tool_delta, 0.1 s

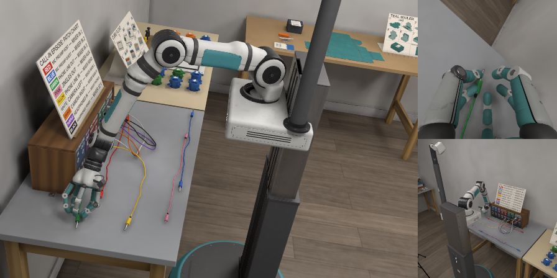R -302 1123 1171, -20 76 -62, -94 4 34, 39, tips 0 -28 147, 26 -9 146, 16 22 146, -16 23 146, -26 -9 146. Camera 1169, 7 55 83, 99 -13 0

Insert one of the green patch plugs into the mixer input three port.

R494502505508502505499t500501500i499500500m500500500r500500500l501500500
